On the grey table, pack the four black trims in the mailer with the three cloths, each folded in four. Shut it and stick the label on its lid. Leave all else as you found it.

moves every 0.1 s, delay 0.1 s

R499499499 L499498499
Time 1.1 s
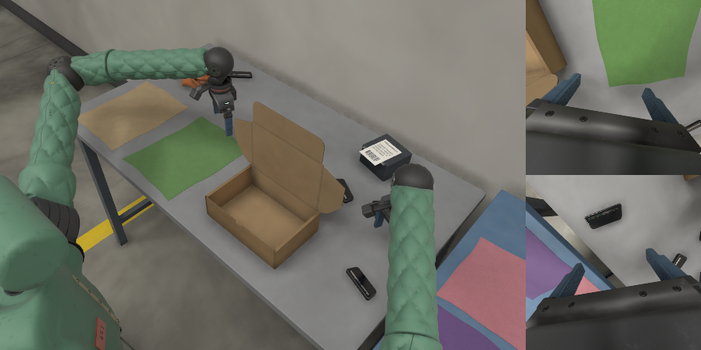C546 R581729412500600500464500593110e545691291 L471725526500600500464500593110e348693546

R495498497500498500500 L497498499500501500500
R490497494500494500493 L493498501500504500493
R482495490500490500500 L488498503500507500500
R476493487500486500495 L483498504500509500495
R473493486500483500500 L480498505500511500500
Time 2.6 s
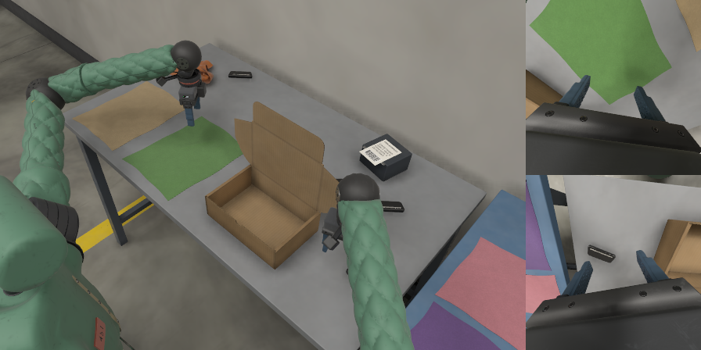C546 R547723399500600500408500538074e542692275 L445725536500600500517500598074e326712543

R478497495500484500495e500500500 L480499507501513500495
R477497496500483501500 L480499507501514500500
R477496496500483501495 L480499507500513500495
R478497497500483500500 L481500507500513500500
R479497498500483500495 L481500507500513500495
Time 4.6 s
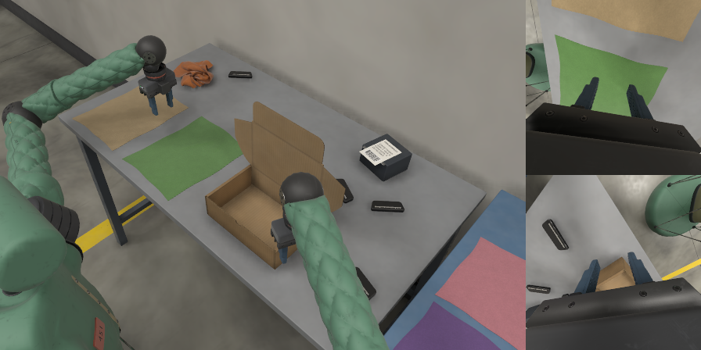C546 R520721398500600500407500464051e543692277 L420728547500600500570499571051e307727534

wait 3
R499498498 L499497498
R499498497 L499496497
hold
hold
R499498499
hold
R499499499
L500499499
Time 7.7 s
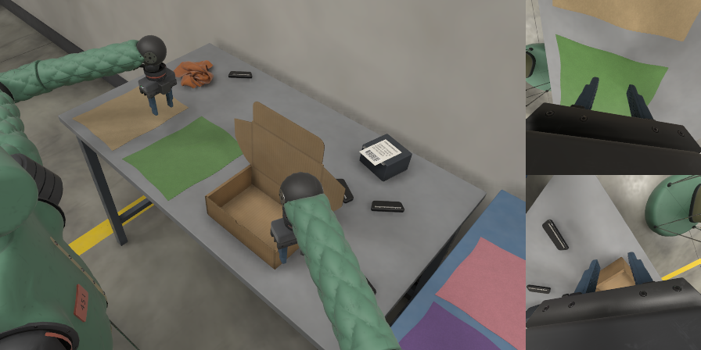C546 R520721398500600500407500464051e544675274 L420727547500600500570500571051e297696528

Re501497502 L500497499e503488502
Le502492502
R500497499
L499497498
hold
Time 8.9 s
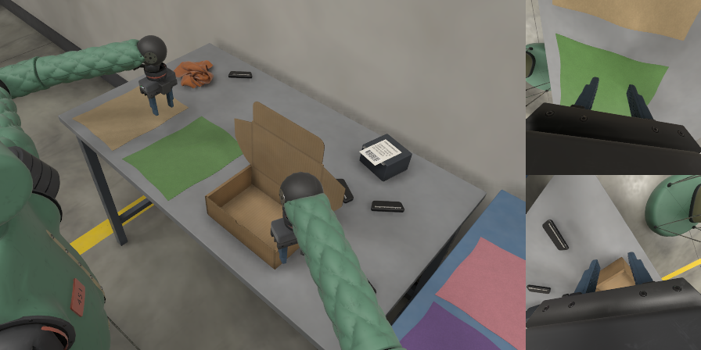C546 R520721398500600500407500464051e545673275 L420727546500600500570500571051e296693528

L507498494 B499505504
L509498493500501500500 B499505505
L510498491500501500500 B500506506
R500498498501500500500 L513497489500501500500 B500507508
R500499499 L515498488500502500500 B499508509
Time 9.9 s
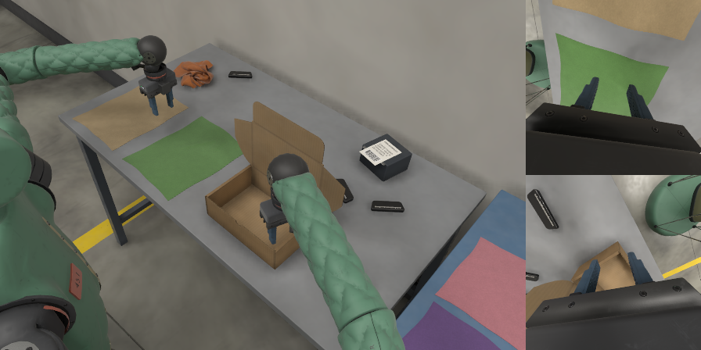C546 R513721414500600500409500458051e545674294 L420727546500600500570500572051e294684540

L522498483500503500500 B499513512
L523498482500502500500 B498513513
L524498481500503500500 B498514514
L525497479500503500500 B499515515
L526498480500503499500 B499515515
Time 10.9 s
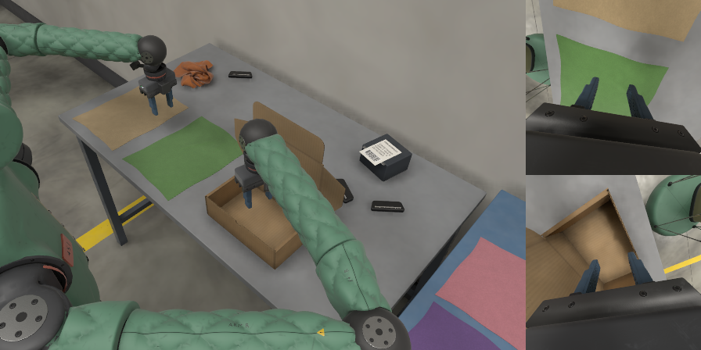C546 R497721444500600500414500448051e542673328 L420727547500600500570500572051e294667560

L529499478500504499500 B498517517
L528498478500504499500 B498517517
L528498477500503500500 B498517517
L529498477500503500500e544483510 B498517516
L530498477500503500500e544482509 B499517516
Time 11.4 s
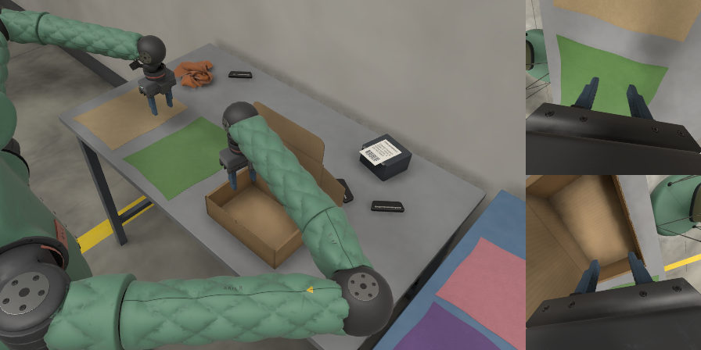C546 R486721460500600500418500443051e539673347 L419727546500600500570500571051e296659569

L530498478500503500500 B499517517
L528498480500503500500 B498516516
L527497479500504499500 B498516516
L526498479500503499500e538490506 B499515516
L526499479500503500500e541488505 B499515515
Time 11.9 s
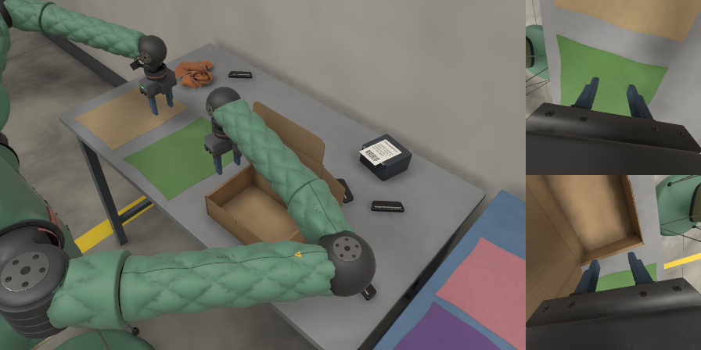C546 R476721473500600500421500438051e535673362 L419727547500600500570500571051e298654575

L526498480500503500500 B498515514
L524498481500503500500 B498514514
L523498482500503500500 B499514514
L523498482500502499500 B499514513
L521499484500502499500e531495502 B499512512
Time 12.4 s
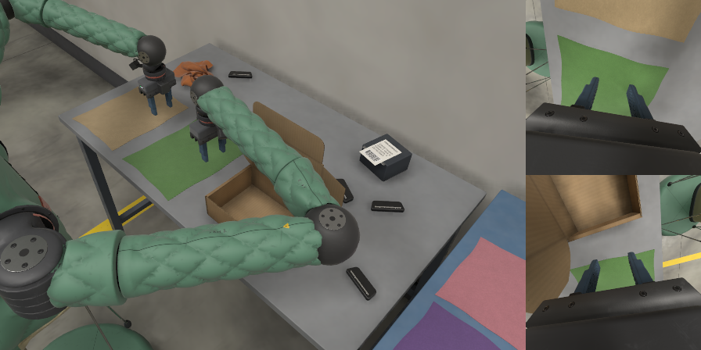C546 R464721487500600500425500434051e530673381 L419727547500600500570500571051e300649582

L520499484500502500500e530494502 B499511512
L519498485500502500500e531496501 B499511511
L517498486500502500500 B499510510
L516498487500502500500 B499509509
L514498489500502500500 B499508508
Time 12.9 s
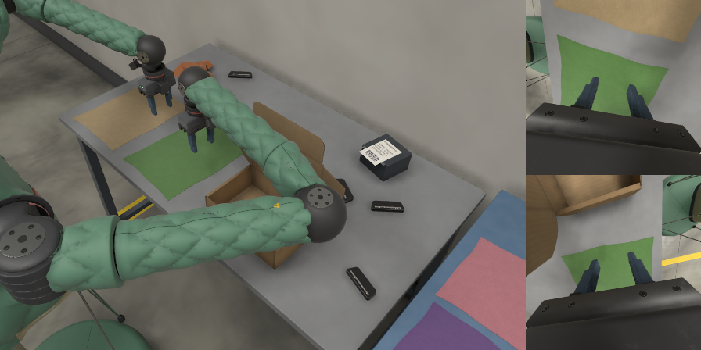C546 R457721496500600500428500431051e526673391 L419727547500600500570500572051e301646584

L513498490 B499508507
L511498491500501500500 B500507506
L509498492500501500500 B500506506
L508499493500501500500 B499504505
L506499494 B499503503
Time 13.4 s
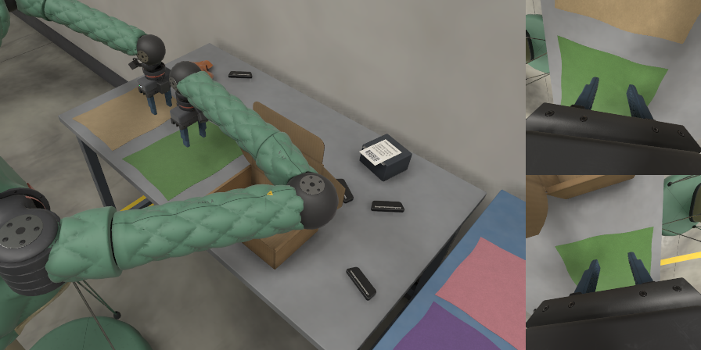C546 R451721502500600500430500429051e523673399 L419727547500600500570500572051e302645586

L505498494 B500503503
L503498496500501499500
hold
L500499499
Le507498499
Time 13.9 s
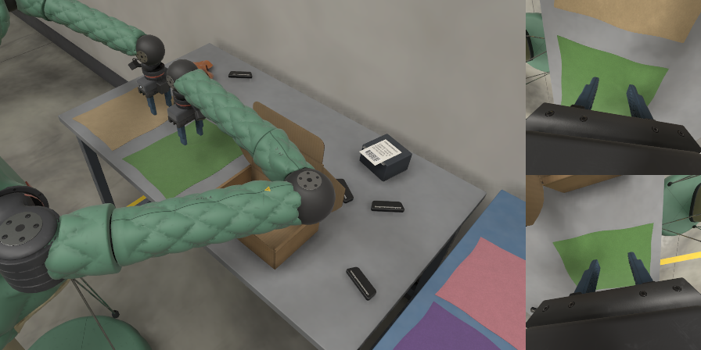C546 R449721503500600500430500428051e522673401 L419727547500600500570500571051e301645586

hold
hold
hold
R503506501 L500503499
R507514504 L501509500
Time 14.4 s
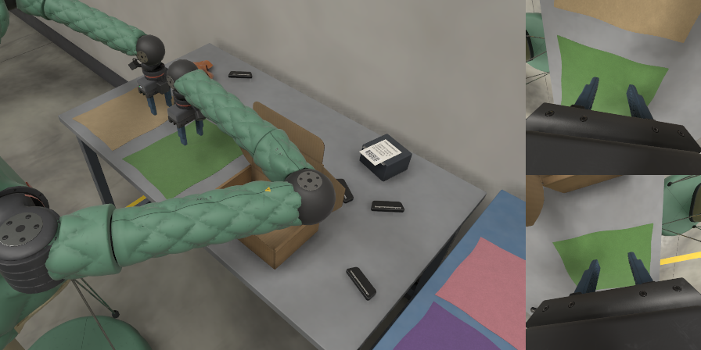C546 R449721503500600500430500428051e522674401 L419727547501600500570500572051e302644586

R510523507 L502516500
R512531509 L503521500
R512535508 L503525500e514512502
R510535506 L502528500
R507533504e498518503 L500528500
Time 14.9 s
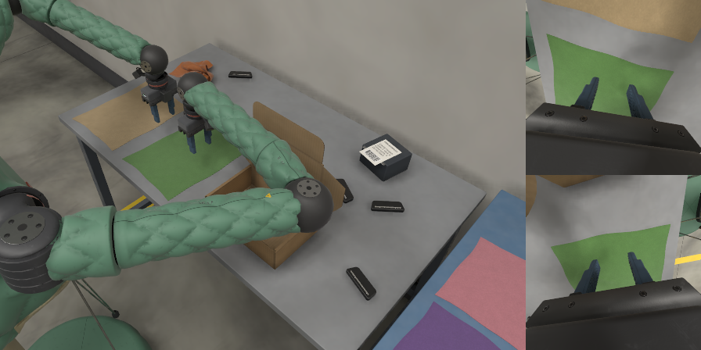C546 R455737508500600500430500428051e522683401 L420739548500600500570500571051e305650587

R504536503e498518503 L500530500
R502535501 L500532499
R500536499 L500533498
R500529499 L500529499
R500519499 L500519499e513510500
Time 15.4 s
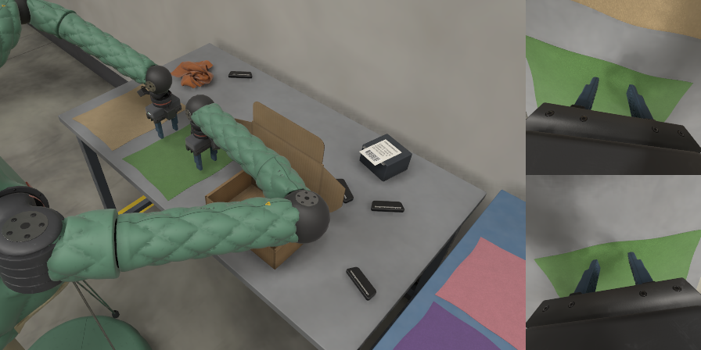C546 R457757509500600500430500428051e521692401 L420757548500600500570500571051e309659588

R499508499 L499509499e511504499
R499501498 Le506504500
hold
hold
hold
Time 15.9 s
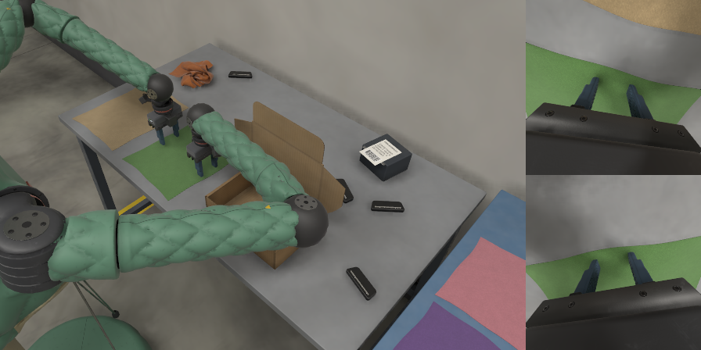C546 R457761509500600500430500428051e521694401 L420761548500600500570500571051e310659589

hold
R500498500
L500498498
hold
hold
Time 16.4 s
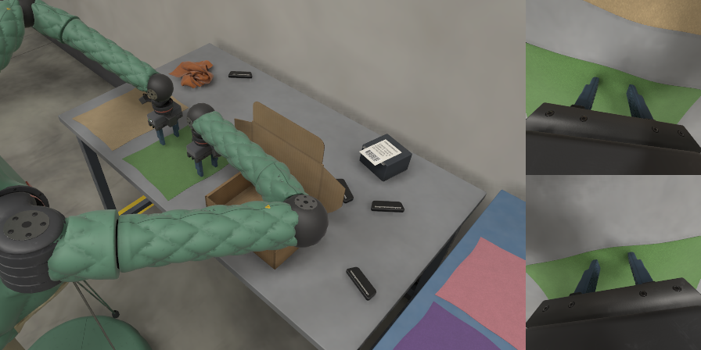C546 R457761509500600500430500428051e521694401 L420761548501600500570500571051e310659589

hold
R500499500 L500499499
R500501500 L500500499
R499502499 L500501499
R499501498 L500502499
R500501499 L499502499
R500502499 L499501499
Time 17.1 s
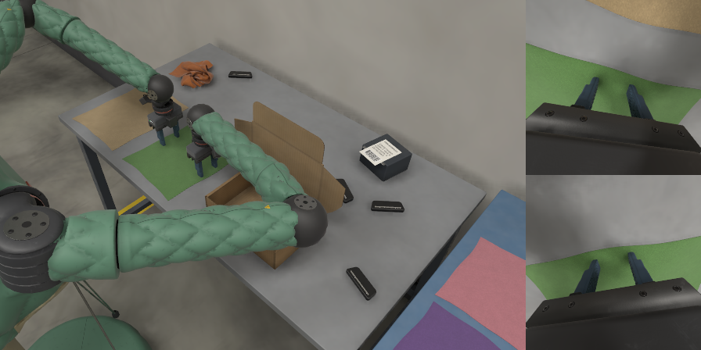C546 R457762510500600500430500428051e521694402 L420762548500600500570500571051e310660589

R500502499 L500502499
hold
R500502499500501500500 L500501499
hold
hold
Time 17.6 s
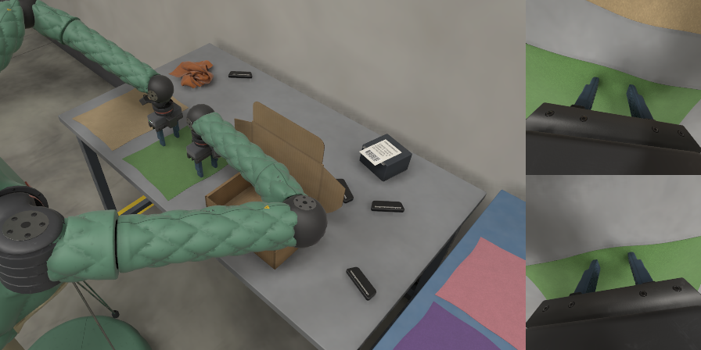C546 R457762510500600500430500429051e521694402 L420762548500600500570500571051e310660589

hold
R500501499
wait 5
R500501499500500500493 L499501499500500500493
hold
L500501498500500500493
hold
R500502498500500500492 L499501499500500500492
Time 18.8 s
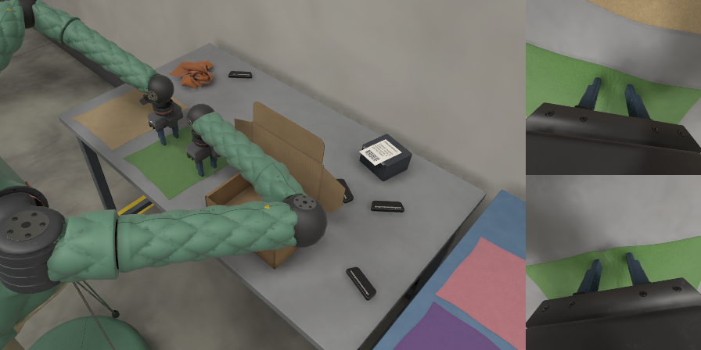C546 R457762510500600500430500429044e521694402 L420762548500600500570500571044e310660589

hold
R500501499
hold
R500501498500500500494 L499501499500500500494
hold
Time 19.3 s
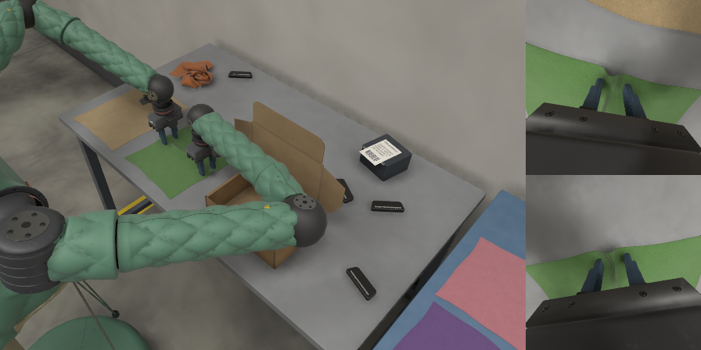C546 R457762510500600500430500429030e521694402 L420762548500600500570500571031e310660589

R500502499
hold
R500501499500500500492 L500501499500500500492
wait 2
R501502498
R501502498501500500493 L499501499500500500493
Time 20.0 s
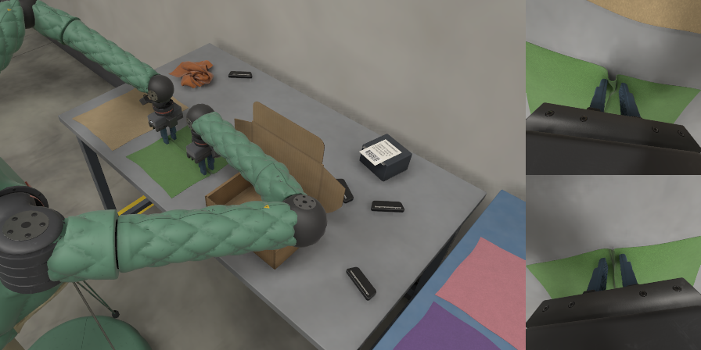C546 R457762510500600500430500429023e521694402 L420762548500600500570500571023e310660589

R500501499
hold
hold
R500502499500500500494 L499501499500500500494
hold
hold
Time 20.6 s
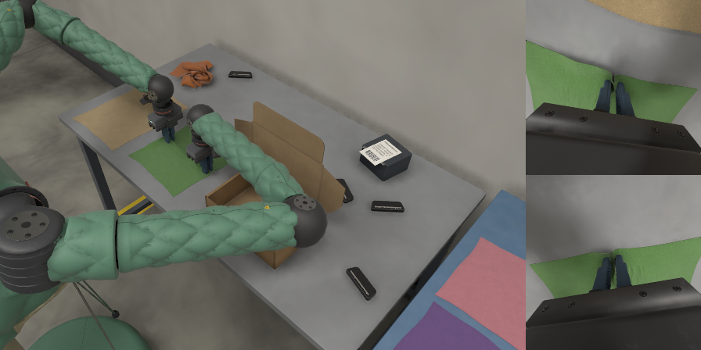C546 R457762510500600500430500428010e521694402 L420762548500600500570500571011e310660589

R500501498
R500501498500500500495 L499502499500500501495
R501501499500500500495 L499501499500500501495
R501502499
hold
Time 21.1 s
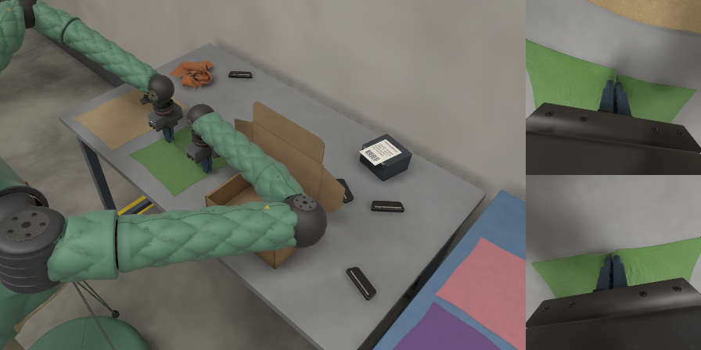C546 R457762510500600500430500428003e521694402 L420762548500600500570501571004e310660589

hold
R500501498
hold
hold
hold
R500502499
hold
hold
R501501498
L500502499
hold
R500502498 L499501499
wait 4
R501501498
hold
hold
R500502499
hold
hold
R501501498
hold
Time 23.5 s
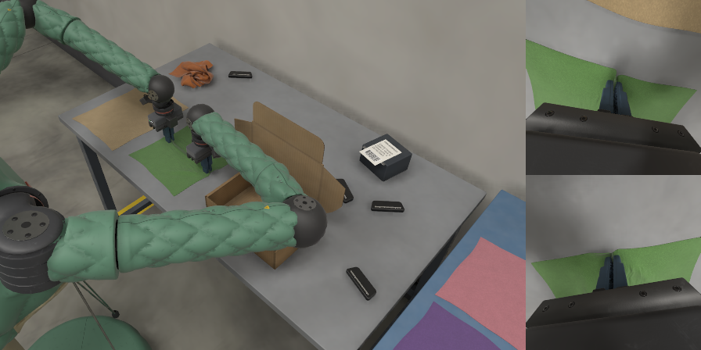C546 R457762510500600500430500428003e521695402 L420762548500600500570500571004e311660589

hold
R500502498
L499502499
hold
L499501499
hold
R500501499
hold
hold
R501502498
hold
hold
R500501498
hold
hold
R501502498
hold
hold
L499502499
hold
L499501499
hold
hold
R500501498
hold
hold
R501502498
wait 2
R500496498500501500500 L499495499
R500488498 L499488499501501500500
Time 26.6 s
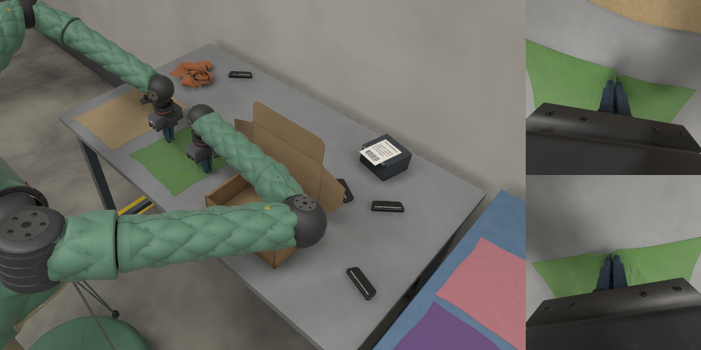C546 R457762510500600500430500429003e521695402 L420762548500600500570501571003e310660589

R500479499500501500500 L499479499
R500472499500501500500 L499472499500501500500
R500470498500502500500 L499469499500501500500
R500469498 L500469498500502500500e500488498
R500470499500503499500 L500471498501503499500e499488498
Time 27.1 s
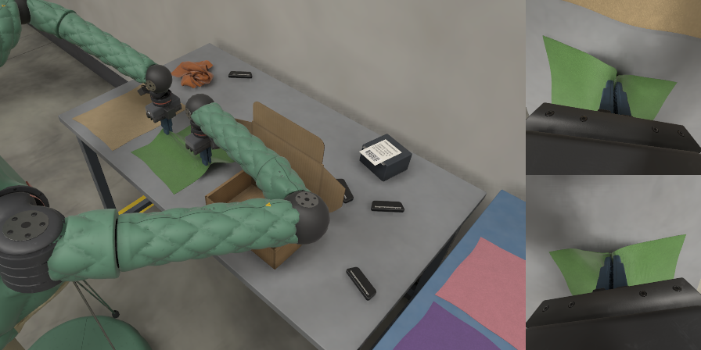C546 R457749509500600500428500431003e522688401 L420749548500600500572500570003e307654588

R500471499500504499500 L501470500501504499500e499489498
R499470497501505499500 L503470501501505499500e501490498
R498472495501507498500 L505471502501506499500e503491498
R498472494501508498500 L507472502502507498500e504492498
R497472494502508498500 L510472503502508498500e507492498
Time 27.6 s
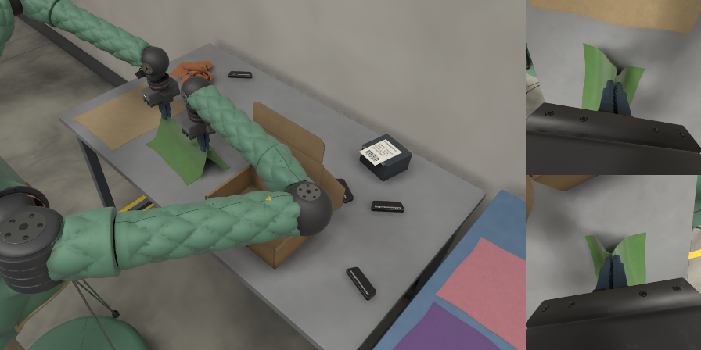C546 R456734509503600501422503438003e522680401 L422734549503600502578497563003e304647586

R497476493502508498500 L513476505502509498500e508494499
R498480493501510497500 L515479506502510497500e510496499
R499485494501512496500 L516485505502511497500
R499491496502512496500 L516491504502512496500
R500494496501512496500 L517494503501513496500
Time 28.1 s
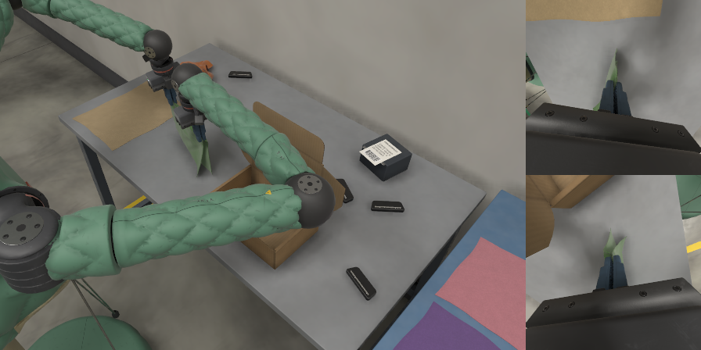C546 R455723506509600503412509454003e523675401 L430723552508600504588491547003e307644586

R500495495501512496500 L518495503501513496500
R500495496501513496500e500495503 L520495503502513496500
R500496496501513496500e499495505 L521495502502512496500
R500496496501512496500 L523495502501512496500
R500496496501512496500 L525496502501513496500e519505500
